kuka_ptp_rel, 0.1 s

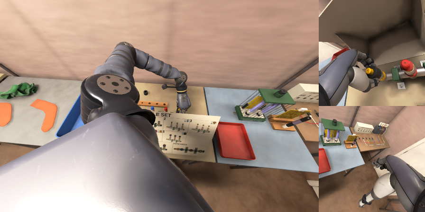R joints -2 119 20 113 104 -62 35, 476 -354 537, 0 0 -100, 100 0 0, 96, tips 15 -12 123, 21 106 124, 4 106 125, -13 107 122, -28 104 102. L joints 59 64 -92 95 115 -59 -95, 393 277 111, 0 0 -100, 33 95 0, 27, tips 14 -26 124, 24 -69 125, 5 -68 124, -10 -41 63, -21 -40 57. Torso joints 887. Base. Head 57 58. Camera 89 58 734, 29 44 -85, 83 -55 0

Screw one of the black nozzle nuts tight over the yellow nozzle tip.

R: PTP_REL {A1 -0.17, A2 0.08, A3 0.05, A4 -0.09, A5 0.03, A6 0.08, A7 -0.02}
L: PTP_REL {A1 0.40, A2 -1.51, A3 0.13, A4 -1.37, A5 -0.39, A6 -3.43, A7 -3.50}
L: GRIP(11.9)
L: SET_thumb({thumb_x 0.7, thumb_y -1.0, thumb_z -0.6})
L: SET_index({index_x 0.1, index_y 1.5, index_z -0.1})
L: SET_middle({middle_x 0.2, middle_y 1.0, middle_z -0.3})
